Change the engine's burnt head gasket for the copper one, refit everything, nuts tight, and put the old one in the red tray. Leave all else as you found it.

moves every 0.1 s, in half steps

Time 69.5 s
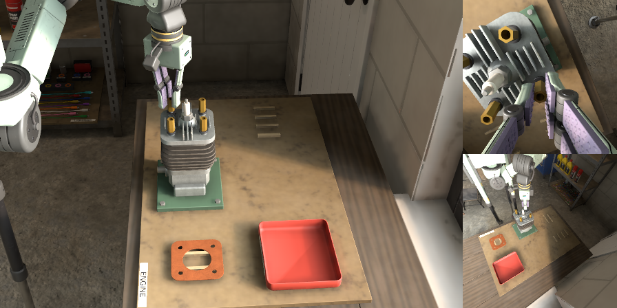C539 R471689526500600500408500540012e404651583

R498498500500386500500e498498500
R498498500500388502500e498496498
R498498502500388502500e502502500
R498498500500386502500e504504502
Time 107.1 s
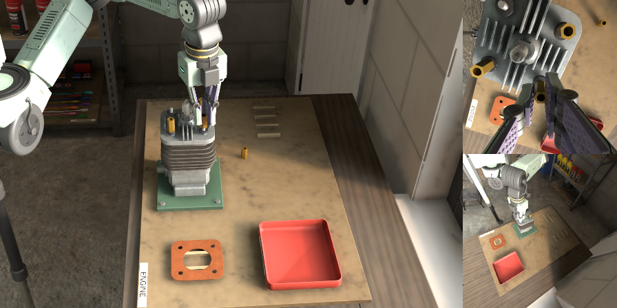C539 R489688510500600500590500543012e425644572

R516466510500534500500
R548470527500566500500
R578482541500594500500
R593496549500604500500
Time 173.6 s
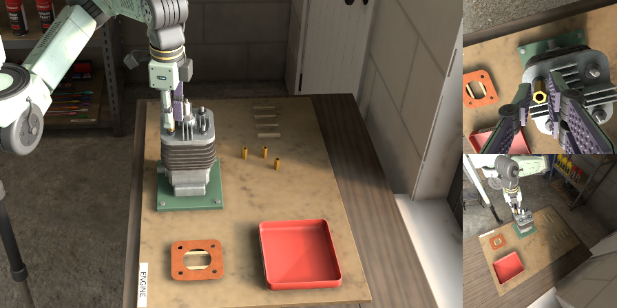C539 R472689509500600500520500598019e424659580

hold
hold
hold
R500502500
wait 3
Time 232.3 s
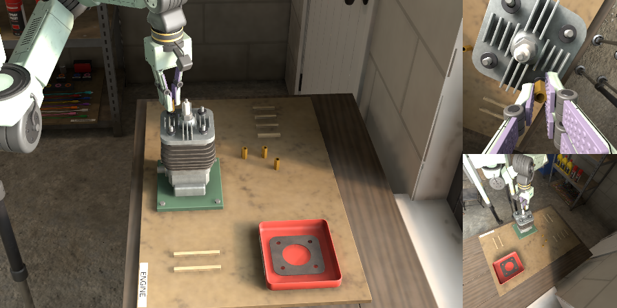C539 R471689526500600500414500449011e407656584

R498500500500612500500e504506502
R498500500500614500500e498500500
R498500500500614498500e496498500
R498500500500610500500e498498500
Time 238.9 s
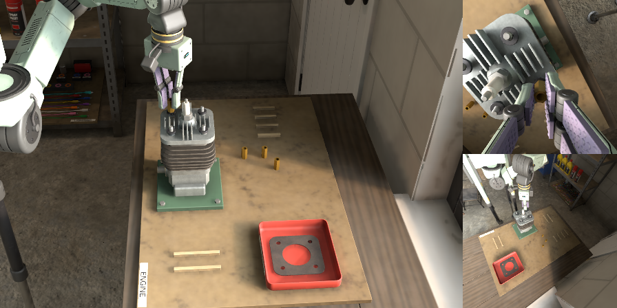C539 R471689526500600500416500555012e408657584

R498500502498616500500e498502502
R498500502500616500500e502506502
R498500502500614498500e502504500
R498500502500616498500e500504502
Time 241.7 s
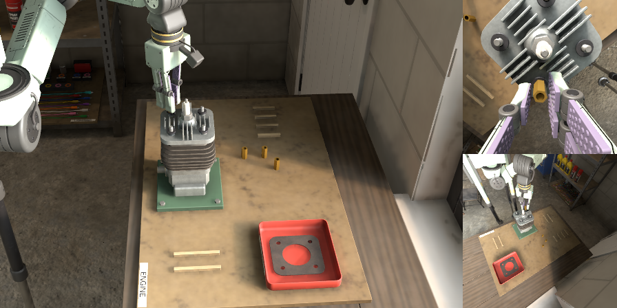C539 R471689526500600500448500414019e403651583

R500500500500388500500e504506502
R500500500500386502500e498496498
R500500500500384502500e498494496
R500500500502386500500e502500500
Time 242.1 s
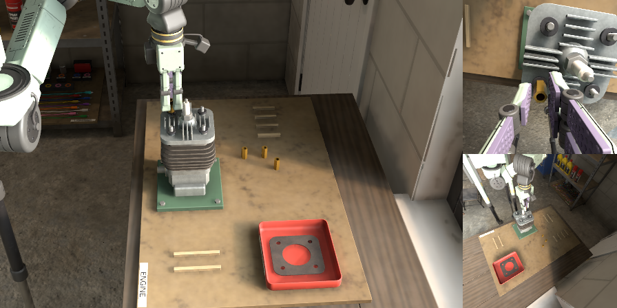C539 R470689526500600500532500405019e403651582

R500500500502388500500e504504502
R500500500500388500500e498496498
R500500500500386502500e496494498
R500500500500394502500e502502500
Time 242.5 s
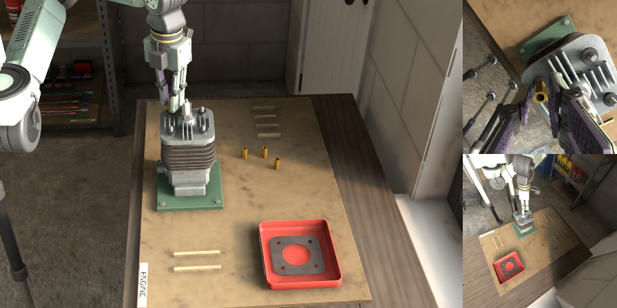C539 R470689526500600500593500462019e403650582

R500500500500434500500
Re500502502
hold
R500500500500500500500
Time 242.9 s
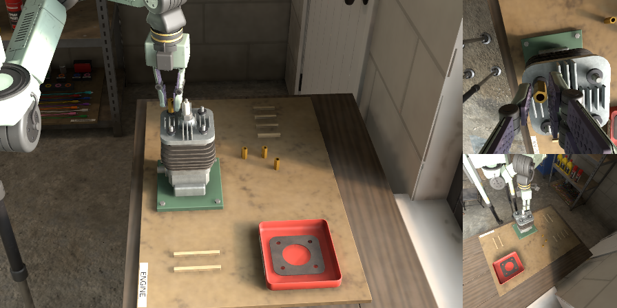C539 R470689526500600500600500491019e404651583

hold
R500500500500500500481
R500500498500504500500
R500500498500516500500
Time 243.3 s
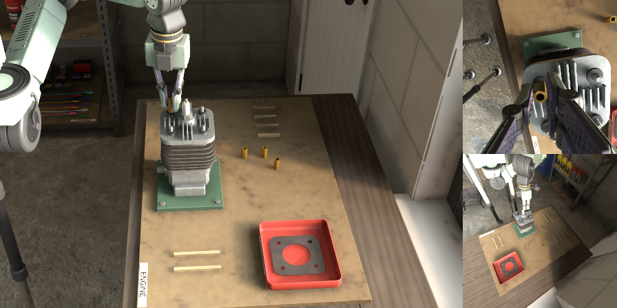C539 R470689526500600500599500488013e404651583

R500500500500554500500
R502500500500592500500e524534510
R502500500498610500500e518528508
R500500500498614498500e506514504
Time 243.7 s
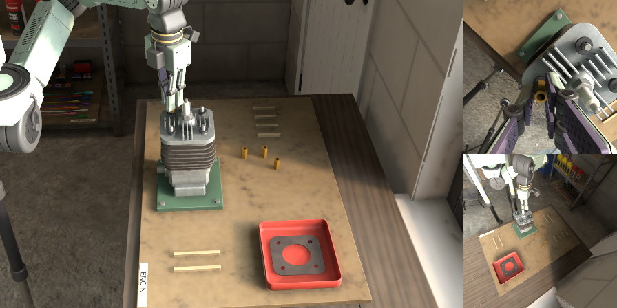C539 R470689526499600500569500427012e408657584

R500500498500612498500e500500500
R500500498500612498500e500500500
R500500498498612500500e498500500
R500500498498616500500e498498500
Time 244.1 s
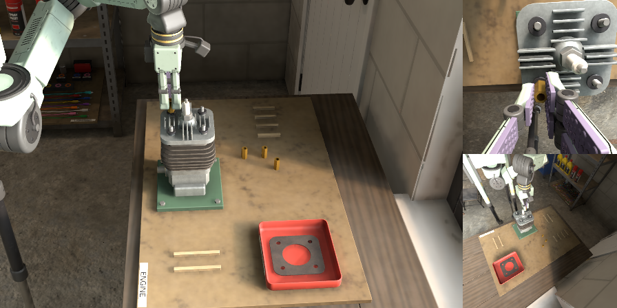C539 R471689526500600500490500400012e408657584

R500500498498614500500e500502502
R498500498498614500500e500502502
R498500498498612500500e496498500
R498500498498612500500e500506502
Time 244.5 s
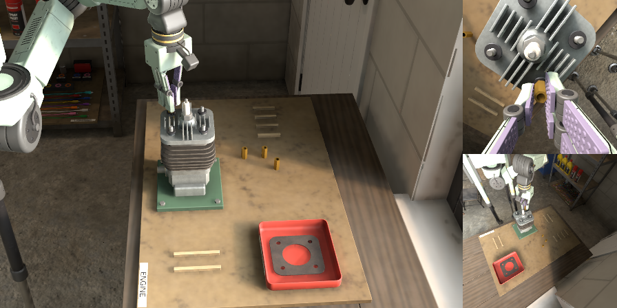C539 R471689526500600500424500435012e408657584

R498500498498612500500e502506502
R498500498500614500500e500502502
R498500500500616500500e498498500
R498500500500616500500e496498500
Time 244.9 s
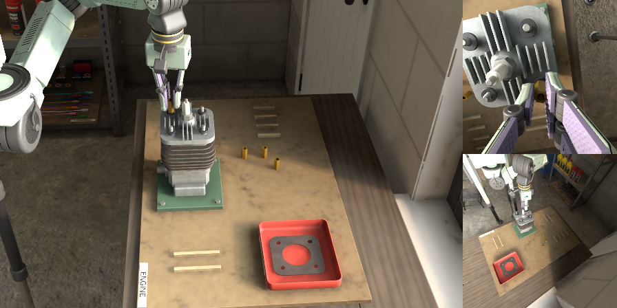C539 R471690526500600500403500526012e408657584

R498500500498614500500e494496500
R498500500498612500500e500504502
R498500500500612500500e504506502
R498500502500614498500e496498500
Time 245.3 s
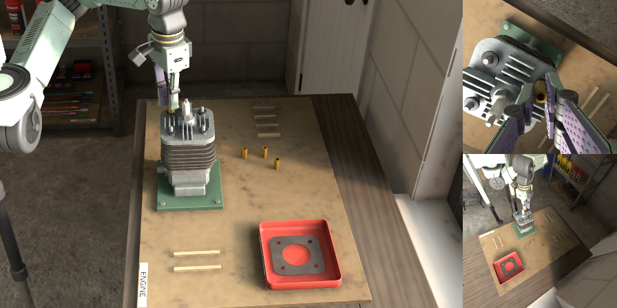C539 R471690526500600500457500590012e408657584

R498500502500614498500e496500500
R498500502500612500500e508512502
R500500502500614500500e514520504
R500500502500606500500e514518504
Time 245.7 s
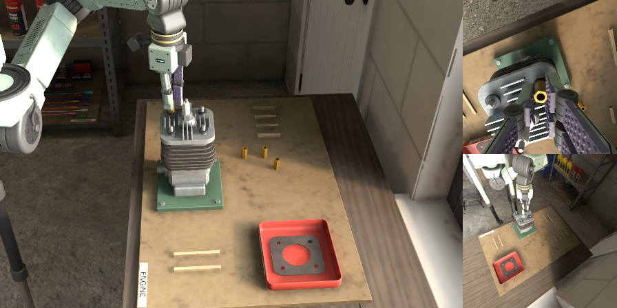C539 R470690526500600500539500592012e409660585

R500500502500566500500
R500500502500524500500
hold
hold
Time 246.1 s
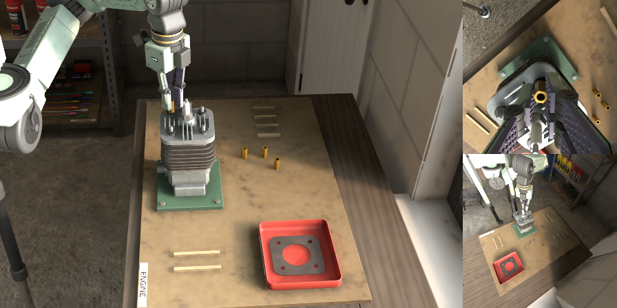C539 R470690526500600500557500582012e411661585

R500500502500494500510
R500500502500484500507
R500500502500446500500e474466494
R500500500500406500500
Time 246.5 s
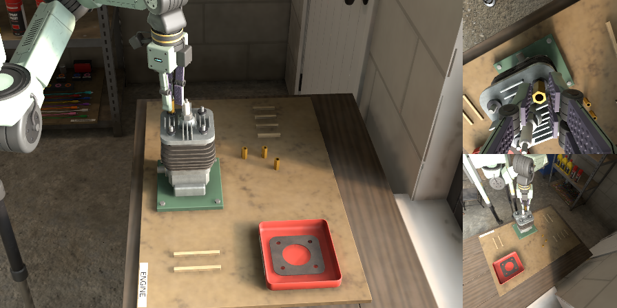C539 R470690526500600500531500595019e408658585

R500500498500390500500e466450486
R500500500500388500500e478470490
R500500502500386500500e492490496
R500500500500386500500e500502500
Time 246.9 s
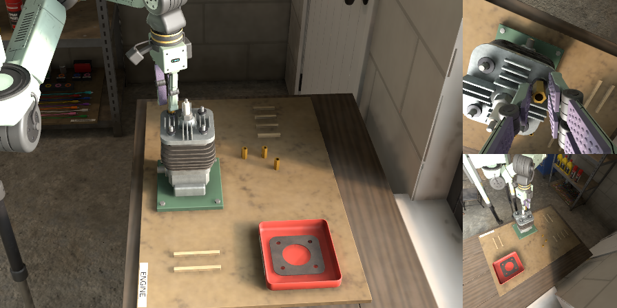C539 R470690526500600500447500585019e403651583

R500500498500388502500e506506502
R500500500500388502500e506506502
R500500500500384500500e496496498
R500500500500386500500e494494498
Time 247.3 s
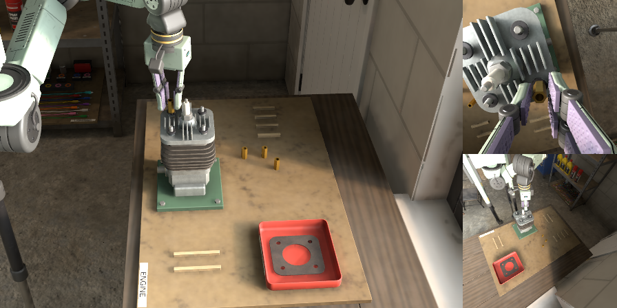C539 R470690526500600500401500516019e403651583

R500500500500388500500e500500500
R500500500500386500500e506506502
R500500500500386502500e502500500
R500500500500386502500e498496498
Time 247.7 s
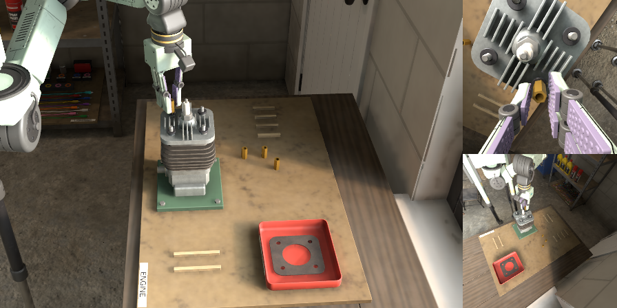C539 R470690526500600500424499435019e404651583

R500500500500388500500e500502500
R500500500500384500500e502504502
R500500500500386500500e504506502
R500500500500388502500e502502500
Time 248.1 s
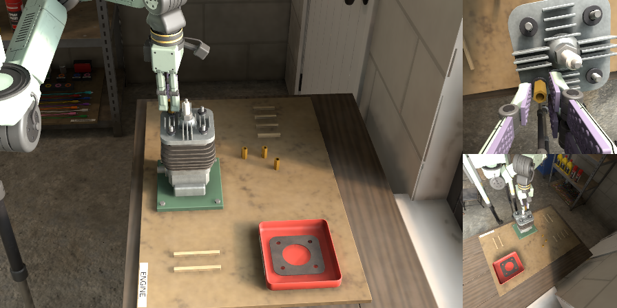C539 R470690526500600500490500401019e404652583

R500500500500386502500e500498498
R500500500502386502500e500498500
R500500500502386500500e498496498
R500500500500386500500e498496498
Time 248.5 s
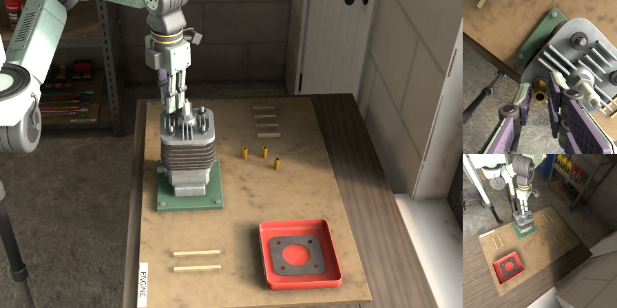C539 R470690526500600500576500435019e404651583

R500500500500386500500e500502502
R500500500500392500500e502504502
R500500500500434500500
R500500500500478502500
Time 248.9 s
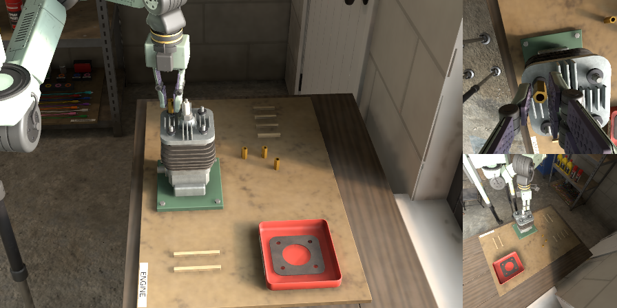C539 R470690526500600500600500492019e403651583

hold
hold
R500500500500506498481
R500500500500514498500e508516506
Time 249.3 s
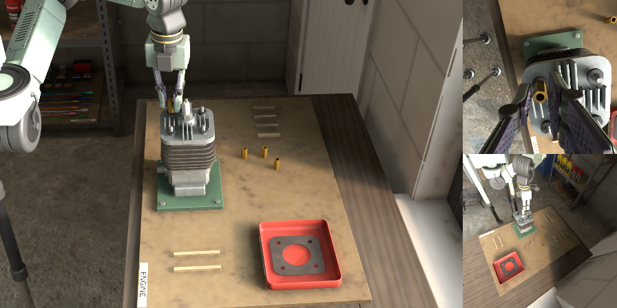C539 R470690526500600500600500491019e403651583

R500500500500546500500
R500500500500582500500
R502500500500598500500e516526508
R502500500500598498500e502506502
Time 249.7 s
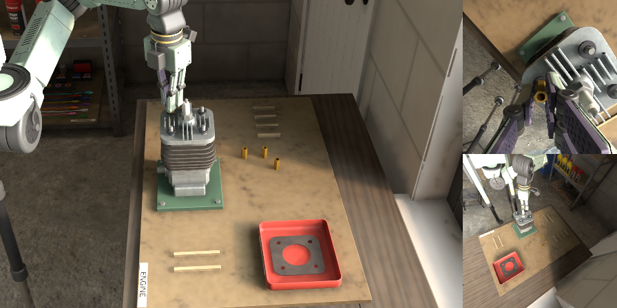C539 R470690526500600500576500436012e408657585

R502500500498596498500e500502500
R502500500498600500500e500500500
R500500498500600500500e496492498
R500500498500598498500e502502500
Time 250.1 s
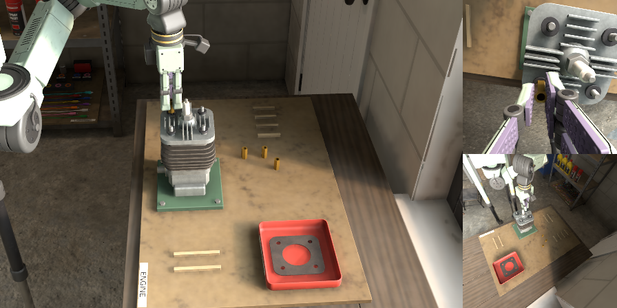C539 R470690526500600500522500402012e407657584

R500500498500600498500e502506502
R500500498498598500500e496496500
R500500498498600500500e494492498
R500500498500600500500e502504502
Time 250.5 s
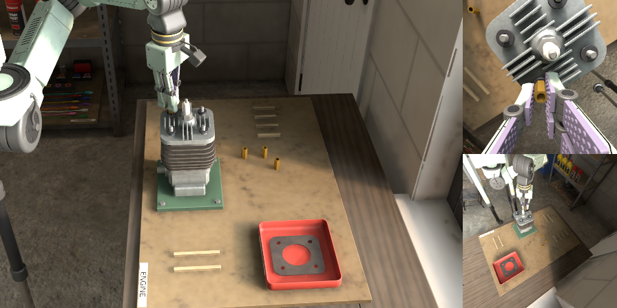C539 R471690526500600500440500420012e407657584

R498500498500598500500e502504502
R498500498498598500500e496496500
R498500498498600500500e496498500
R498498498500598500500e498500500
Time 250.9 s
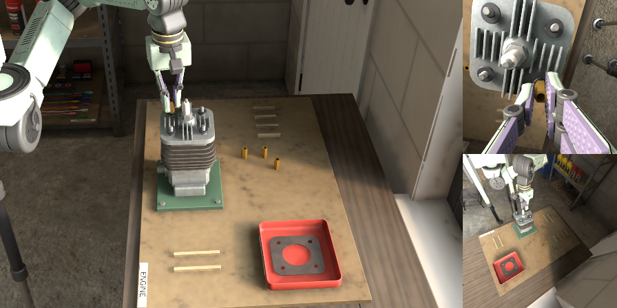C539 R471690526500600500402500482012e408657584

R498498500500600500500e500502500
R498498500500596500500e502504502
R498498500500578500500e496496500
R498498500500560500500e496496500
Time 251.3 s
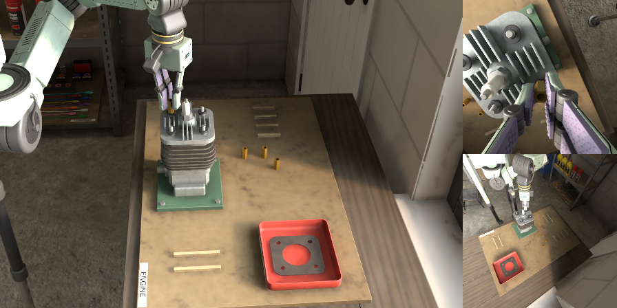C539 R471690526500600500409500541012e408657584

R498498500500554500500e500502502
R498498500500552500500e494494500
R498498502500552500500
R498498502500552500500e498502502
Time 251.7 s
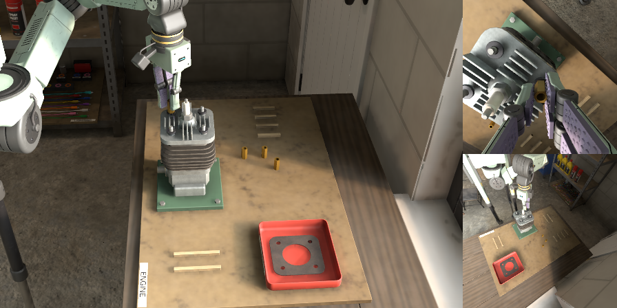C539 R471690526500600500436500577012e408658585

R498498502500554500500e494494500
R498498502500552500500e498502502
R498498502500552500500e496498500
R498498502500552500500e496498500
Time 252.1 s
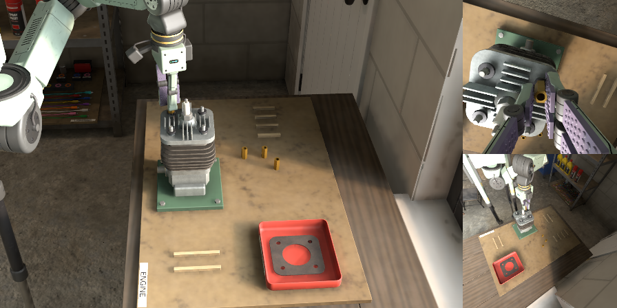C539 R471690526500600500471500596012e408657584

R498498502500552500500e500502502
R498498502500552500500e496496500
R498498502500552498500e500502500
R500498502500552498500
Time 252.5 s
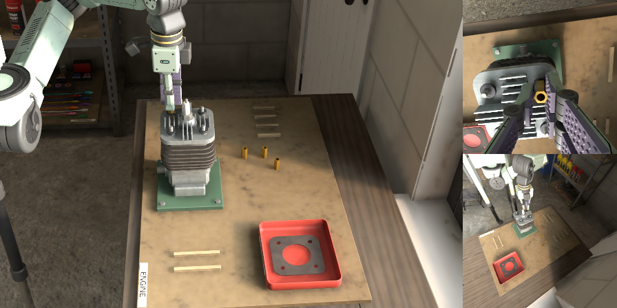C539 R471690526500600500506500600012e407657585

R500498502500552500500
R500498502500552500500e510512502
R500500502500540500500e496492498
R500500502500526500500e492490498
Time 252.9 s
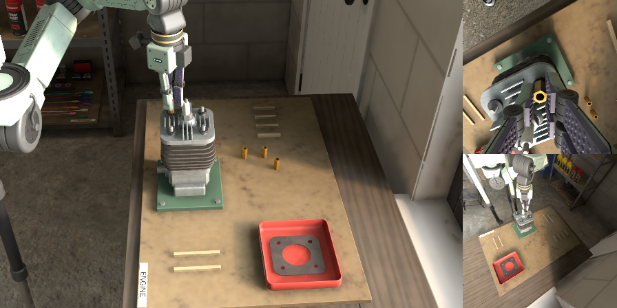C539 R471690526500600500541500591012e409660585

R500500500500518500500
R500500500500516500500
R500500502500518500500
R500500502500516500500
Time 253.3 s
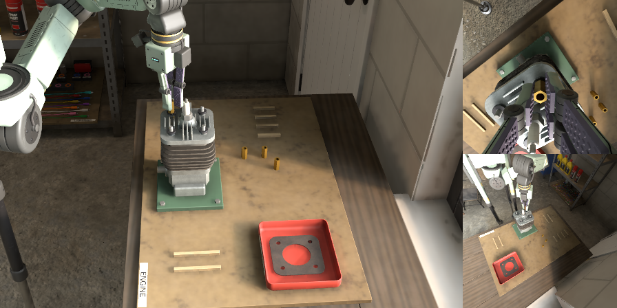C539 R470690526500600499553501585011e410661585

R500500502502510500500
hold
hold
R500500500500496500510
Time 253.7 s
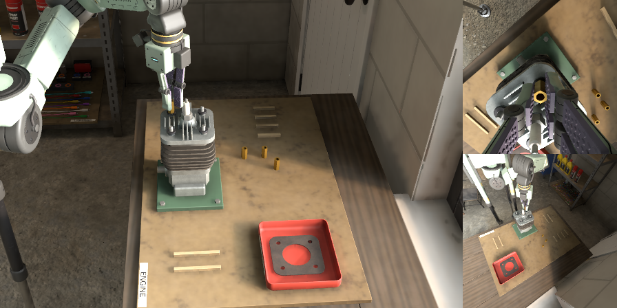C539 R470690526500600500557500582011e411662585

R500498500500486500508
R500498500500446500500e474466494
R500500500500406500500
R500500500500386500500e464448486
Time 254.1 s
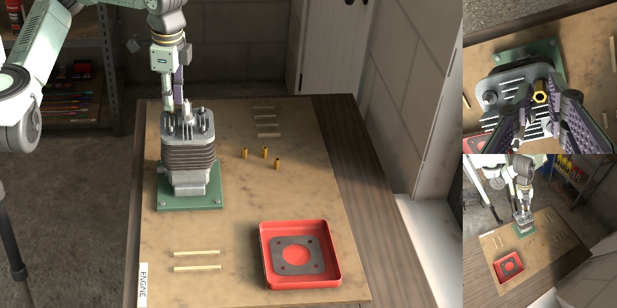C539 R471690526500600500521500598019e406655584

R500500500500382500500e476464488
R500500500500384502500e490484494
R500500500500384502500e500500500
R500500500500384500500e504508504
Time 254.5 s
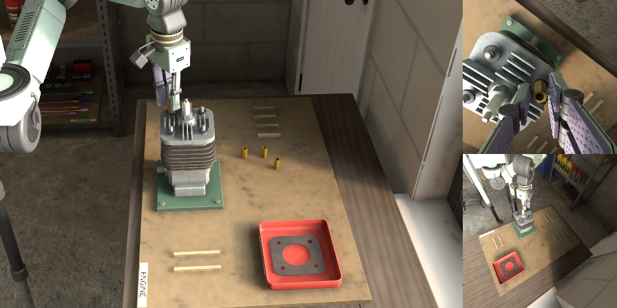C539 R471690526500600500429500570019e403651582

R500500500500382500500e504508504
R500500500500384500500e502504502
R500500500500382500500e500502500
R500500500500382502500e496496498
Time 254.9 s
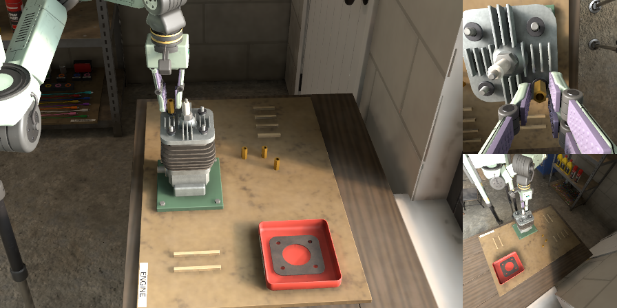C539 R471690526500600500401500488019e404652583

R500500500500382502500e498496498
R500500500500386500500e500502502
R500500500500390500500e500502502
R500500500500434500500
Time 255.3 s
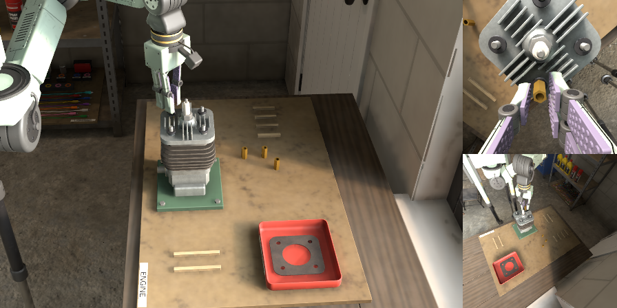C539 R471690526500600500436500424019e403651583

R500500500500478500500e500500500
hold
hold
R500500500500504500481
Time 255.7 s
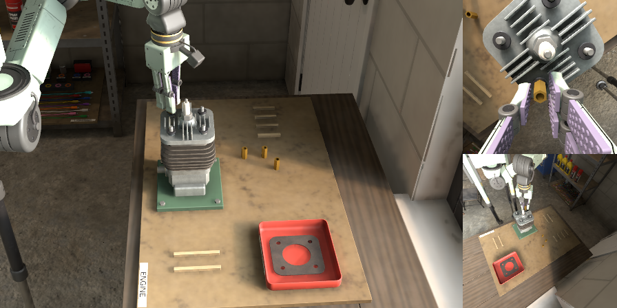C539 R471690526500600500443500418019e403651583

R500500500500512500500
R500500500500530500500
R500500500500548500500
R498500500500556500500
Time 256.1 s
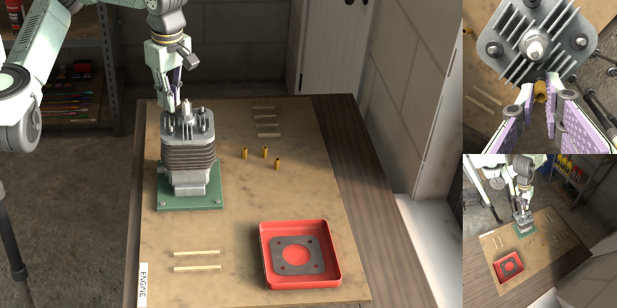C539 R471690526500600500424500435012e406655584

R498500500500560500500e510516504
R498500500500560500500e500500500
R498500498500554500500
R498500500500540502500e504506502
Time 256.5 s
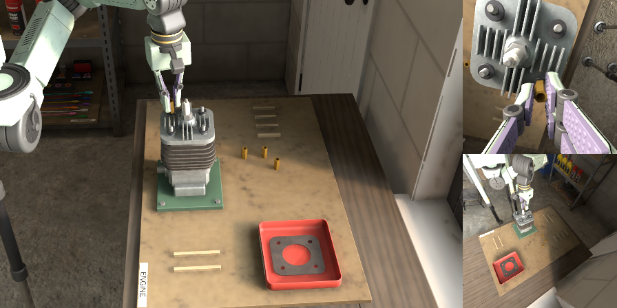C539 R471690526501600500405501468012e408658585

R498500500500528502500e494492498
R498500500500522500500e490486496
R498500500500520500500
R498500500500520500500
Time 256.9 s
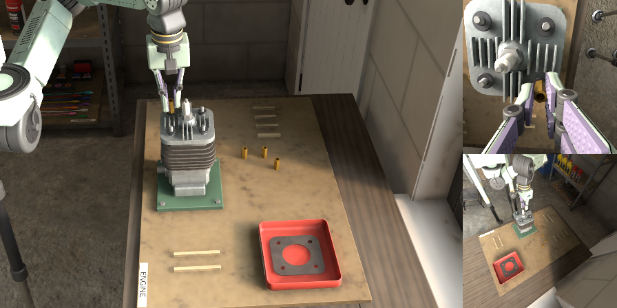C539 R471690526500600500401500487012e407656584

R498500500500520500500
R498500500500520500500
R498500500500520502500e502502500
R498500500500520502500e496492498
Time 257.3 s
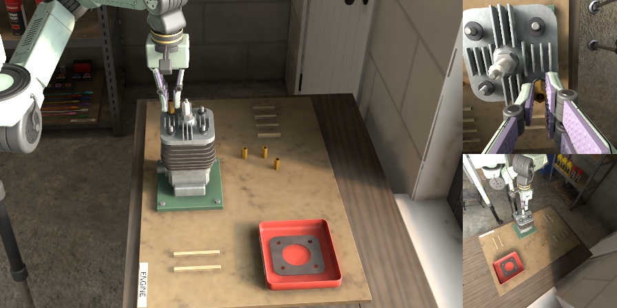C539 R471690526500600500400500502012e408658585

R498500500500520500500e490486496
R498500500500520500500
R498500500500522500500e502502500
R498500500500536500500e506508502
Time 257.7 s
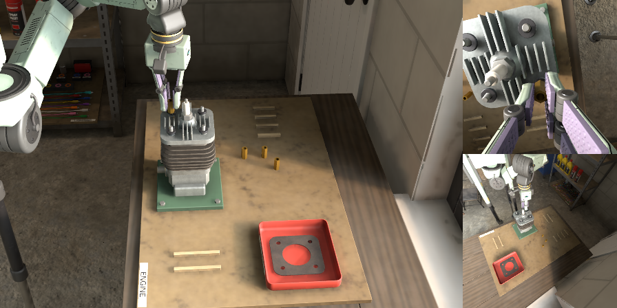C539 R471690526500600500402500518011e407657584

R498500500500548500500e498496500
R500500500500484500500e498496498
hold
hold
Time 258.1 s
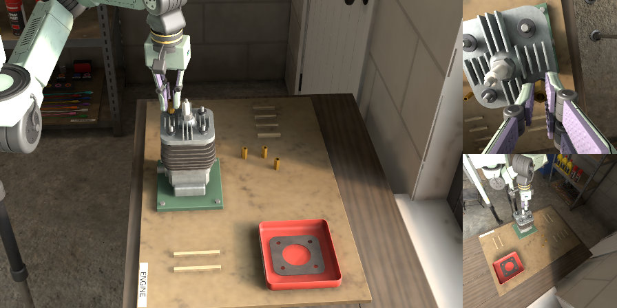C539 R471690526501600500401501516011e407657584

hold
hold
R500500500500498500510
hold
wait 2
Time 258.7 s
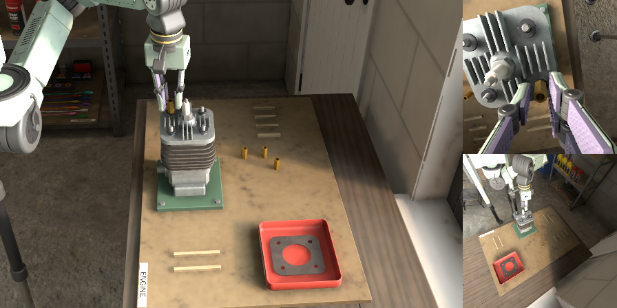C539 R471690526501600500401501515021e407657584

R500488500
R500468500
R500450500
R500438502500500502500
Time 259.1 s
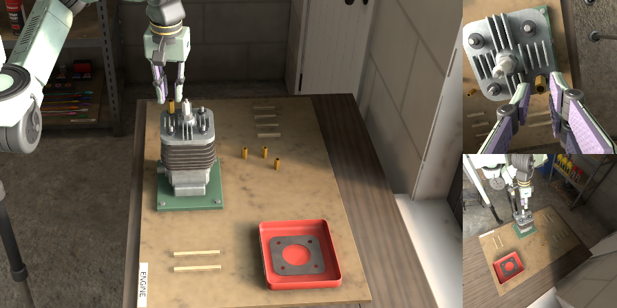C539 R471683526501600500401501515021e407654583

R518446506
R546464515500496500500
R574484525500494500500
R598496535500494500500
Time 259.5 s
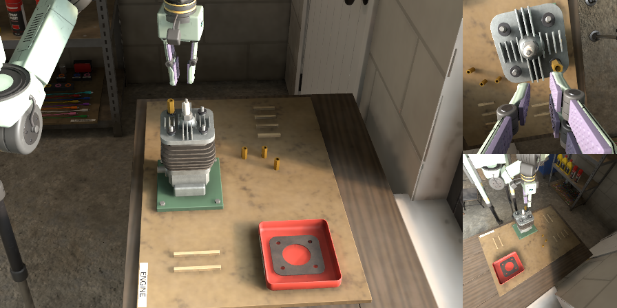C539 R480675529500600500401500513021e414650579

R610500539500492500500
R612502539502492500500
R612508539502492498500
R612516539502492498500
